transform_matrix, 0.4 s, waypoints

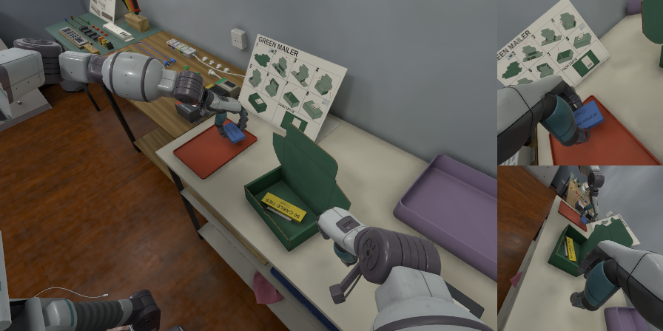R 595 -239 143, 20 0 -98, 23 97 4, 46, tips 21 25 153, 30 91 155, 6 91 155. L 669 339 64, 0 1 -100, -100 8 0, 50, tips 21 -23 153, 30 -93 155, 6 -94 154. Base. Camera 295 -381 778, 33 57 -75, 81 -58 -7
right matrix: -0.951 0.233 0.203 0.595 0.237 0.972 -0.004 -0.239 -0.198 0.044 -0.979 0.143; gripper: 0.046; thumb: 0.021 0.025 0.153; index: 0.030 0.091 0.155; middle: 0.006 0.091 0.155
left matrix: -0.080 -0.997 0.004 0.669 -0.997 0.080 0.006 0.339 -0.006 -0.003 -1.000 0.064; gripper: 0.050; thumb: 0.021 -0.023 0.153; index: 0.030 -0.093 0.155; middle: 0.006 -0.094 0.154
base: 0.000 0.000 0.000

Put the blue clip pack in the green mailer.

right matrix: -0.951 0.233 0.203 0.595 0.237 0.972 -0.004 -0.239 -0.198 0.045 -0.979 0.144; thumb: 0.022 0.025 0.153; index: 0.030 0.092 0.155
left matrix: -0.310 -0.951 0.001 0.632 -0.951 0.310 0.003 0.270 -0.003 0.000 -1.000 0.110; gripper: 0.035; thumb: 0.022 -0.034 0.151; index: 0.030 -0.086 0.153; middle: 0.006 -0.089 0.153
